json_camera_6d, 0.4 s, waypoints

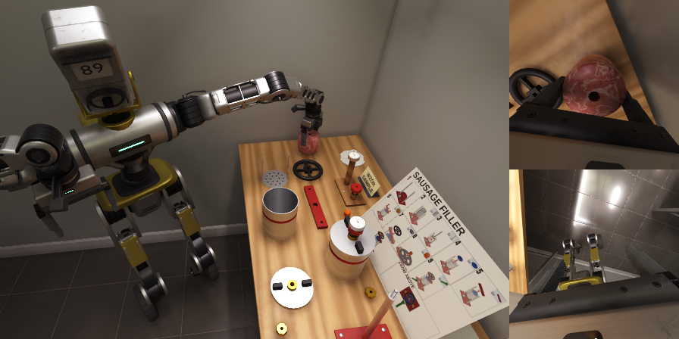R -381 110 672, 1 74 67, -80 41 -43, 110. L 255 -148 1372, 1 74 67, 62 -53 58, 98. Base. Camera 891, -1 -74 -67
{"right": {"position": [-0.381, 0.110, 0.672], "rotation": [0.597, 0.534, -0.599, -0.802, 0.410, -0.434], "gripper": 0.110}, "left": {"position": [0.255, -0.148, 1.372], "rotation": [-0.785, -0.408, 0.467, 0.619, -0.534, 0.576], "gripper": 0.098}, "base": [0.000, 0.000, 0.000]}

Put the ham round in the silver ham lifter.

{"right": {"position": [-0.382, 0.111, 0.672], "rotation": [0.597, 0.533, -0.599, -0.802, 0.411, -0.433], "gripper": 0.110}, "left": {"position": [0.239, -0.219, 1.296], "rotation": [-0.818, -0.379, 0.432, 0.574, -0.558, 0.599], "gripper": 0.095}, "base": [0.000, 0.000, 0.000]}
